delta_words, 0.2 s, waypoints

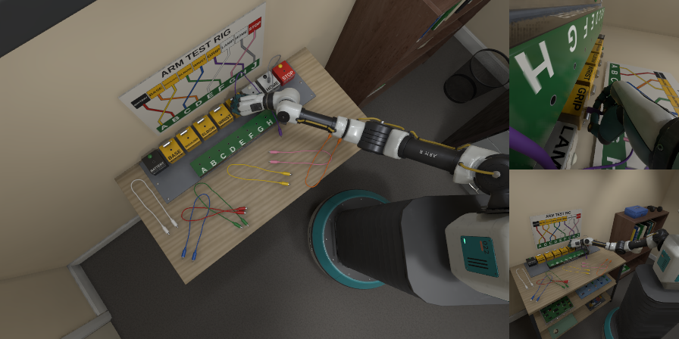R -65 1026 477, -61 49 63, -76 -12 -64, 0, tips 16 36 106, 18 57 108, 6 45 63, -10 43 56, -22 42 51. Base. Camera 1096, 1 98 19, 100 -1 0

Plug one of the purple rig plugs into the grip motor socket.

R right 2 down 13 near 1 tipnear 1 tipleft 1 close 1t504520488i504481487m500500500r500500500l500500500 B500500500
